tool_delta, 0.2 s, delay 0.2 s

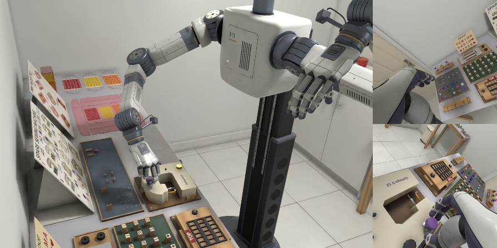R -103 776 1014, -2 100 0, 67 1 -75, 30, tips 15 24 125, 24 69 125, 6 69 126, -10 40 66, -22 39 59. L 291 324 707, 0 100 0, 85 0 53, 96, tips 15 12 123, 21 -106 124, 4 -106 125, -13 -107 122, -28 -104 102. Base. Camera 859, 2 48 88, 100 -4 0

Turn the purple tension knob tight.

R501502500499499399501t500500500i500500500m500500500r500500500l500500500 L500500500500500500500 B500500500
